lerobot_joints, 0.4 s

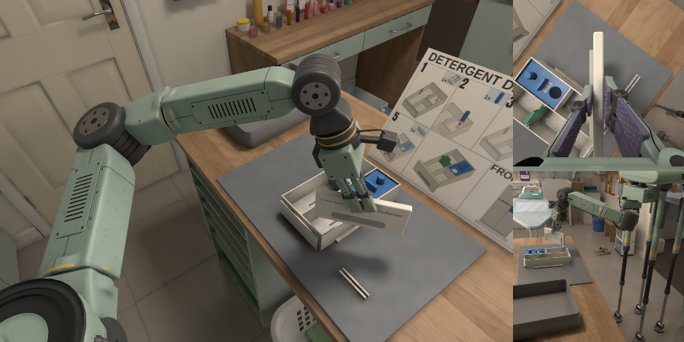R joints -53 98 73 109 73 81 10, 711 -108 961, 14 -36 -92, -93 -36 0, 13. Torso joints 618. Camera 319 -242 1429, 50 51 -70, 66 -75 -8
{"j1.pos": -52.8, "j2.pos": 98.1, "j3.pos": 73.0, "j4.pos": 109.0, "j5.pos": 72.7, "j6.pos": 80.5, "j7.pos": 9.9, "grip.pos": 11, "t1.pos": 617.7}

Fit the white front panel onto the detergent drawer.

{"j1.pos": -59.7, "j2.pos": 92.0, "j3.pos": 68.9, "j4.pos": 105.1, "j5.pos": 64.2, "j6.pos": 95.5, "j7.pos": 48.4, "grip.pos": 0, "t1.pos": 617.7}
